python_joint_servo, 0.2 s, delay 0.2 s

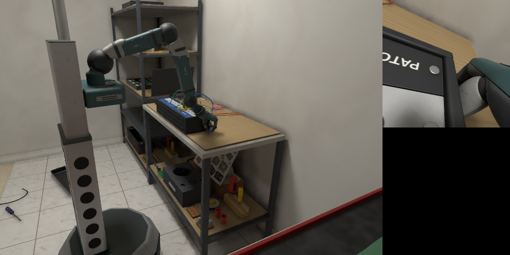R joints 13 63 105 -29 20, 618 -98 807, 14 18 -97, 88 -47 4, 2, tips 16 34 123, 16 59 125, 6 44 67. Torso joints 735. Base. Camera -190 -1230 1339, 48 80 -35, 86 -51 0
arm.servo_j([0.220, 1.097, 1.825, -0.498, 0.341])
arm.gripper.move(0.002)
arm.move_thumb(0.016, 0.034, 0.123)
arm.move_index(0.016, 0.059, 0.125)
arm.move_middle(0.006, 0.044, 0.067)
torso.move(0.735)
base.move(0.000, 0.000, 0.000)

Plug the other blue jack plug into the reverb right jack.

arm.servo_j([0.232, 1.063, 1.843, -0.482, 0.335])
arm.gripper.move(0.000)
arm.move_thumb(0.016, 0.046, 0.119)
arm.move_index(0.018, 0.046, 0.120)
arm.move_middle(0.006, 0.044, 0.063)
base.move(0.000, 0.000, -0.001)
